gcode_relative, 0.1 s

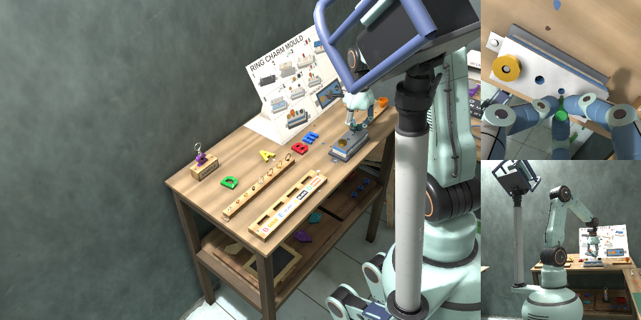R 352 -155 86, 0 -1 -100, 15 -99 1, 7, tips 0 -11 146, 10 6 146, -11 6 146. Base. Camera -285 719 923, 62 -40 -68, -61 -79 -9

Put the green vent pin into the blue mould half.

G91 G1 X1.3 Y0.3 Z-2.0 A0.3 B0.4 C0.0 S0.0
